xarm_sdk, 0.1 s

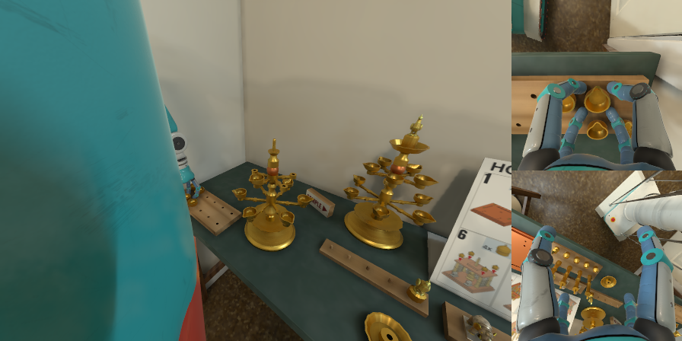R 276 -150 251, 0 0 -100, -8 100 0, 126, tips 0 -73 123, 72 0 123, 0 72 123, -72 0 123. L 153 652 33, 0 0 -100, -90 44 0, 42, tips 0 28 124, 28 0 123, 0 -28 123, -28 0 124. Base. Head 60 28. Camera 121 79 417, 44 76 -47, 87 -50 0
right.set_servo_cartesian([275.7, -150.1, 251.3, -179.9, 0.2, -175.2])
right.set_gripper_position(850)
right.move_thumb(0.0, -72.6, 123.2)
right.move_index(72.4, 0.0, 123.3)
right.move_middle(0.0, 72.4, 123.3)
right.move_ring(-72.4, 0.0, 123.3)
left.set_servo_cartesian([153.3, 652.0, 33.1, 179.9, 0.1, -116.0])
left.set_gripper_position(283)
left.move_thumb(0.0, 27.7, 123.5)
left.move_index(27.5, 0.0, 123.2)
left.move_middle(0.0, -27.8, 123.3)
left.move_ring(-28.2, 0.0, 123.7)
base.move(0.0, 0.0, 0.0)
head.move(60.1, 28.2)

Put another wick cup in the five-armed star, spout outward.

right.set_servo_cartesian([275.7, -150.2, 251.3, -179.9, 0.3, -175.1])
left.set_servo_cartesian([153.3, 652.2, 33.5, 179.9, 0.2, -116.0])
left.set_gripper_position(217)
left.move_thumb(0.0, 21.6, 123.5)
left.move_index(22.5, 0.0, 123.2)
left.move_middle(0.0, -22.8, 123.3)
left.move_ring(-22.2, 0.0, 123.7)
base.move(-0.1, 0.0, 0.0)
